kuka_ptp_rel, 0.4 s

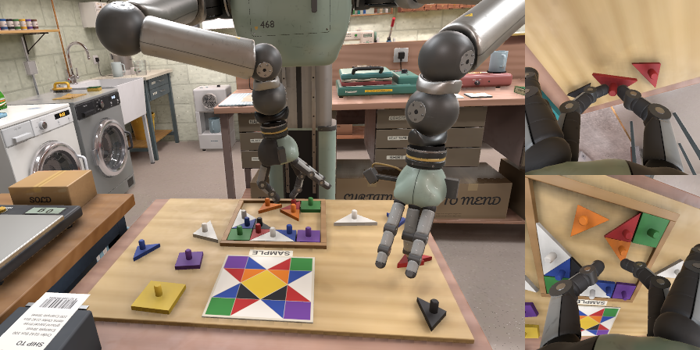R joints 80 15 -109 117 -69 -18 79, 326 0 870, -4 10 -99, -35 93 10, 22, tips 0 -21 145, 23 102 130, 0 19 147, -23 100 131. L joints 84 45 -107 95 -64 -9 113, 546 253 876, 10 -5 -99, -89 44 -11, 9, tips 0 15 145, 23 -97 134, 0 -12 146, -23 -98 134. Torso joints 811. Base. Camera 1147 122 1243, -91 -19 -36, -18 98 -6

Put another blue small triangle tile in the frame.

R: PTP_REL {A1 5.11, A2 14.18, A3 -3.74, A4 -1.74, A5 4.47, A6 6.62, A7 -29.29}
R: GRIP(22.3)
R: SET_index({index_x 0.0, index_y 0.4, index_z -1.1})
R: SET_ring({ring_x 0.0, ring_y 0.9, ring_z 0.1})
L: PTP_REL {A1 2.90, A2 -4.82, A3 -5.10, A4 11.27, A5 2.41, A6 -0.16, A7 -24.99}
L: GRIP(0.0)
L: SET_index({index_x 0.0, index_y -2.7, index_z -2.4})
